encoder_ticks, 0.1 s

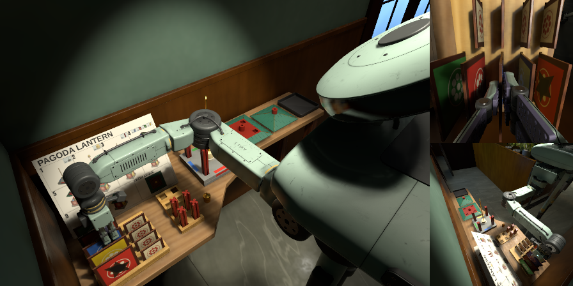R joints 7 96 -87 95 96 -92 2, 636 348 125, 0 1 -100, -100 8 0, 6. Torso joints 604. Base. Camera 56 422 889, 56 -50 -66, -69 -73 -4
2132,3142,1056,3125,3143,1002,2073,6,604,0,0,2048

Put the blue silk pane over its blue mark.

2132,3142,1056,3125,3143,1002,2073,0,604,0,0,2048
